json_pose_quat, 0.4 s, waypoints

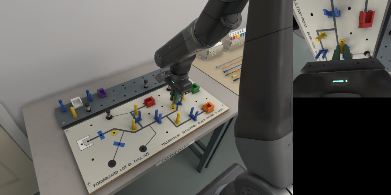R 487 -106 58, 0 0 -100, 100 0 0, 12. Base. Camera 100 306 591, 60 -41 -69, -55 -83 2
{"arm": {"position": [0.487, -0.106, 0.058], "rotation": [0.001, 0.708, 0.706, 0.000], "gripper": 0.012}, "base": [0.000, 0.000, 0.000]}

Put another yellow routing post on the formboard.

{"arm": {"position": [0.487, -0.105, 0.043], "gripper": 0.000}}
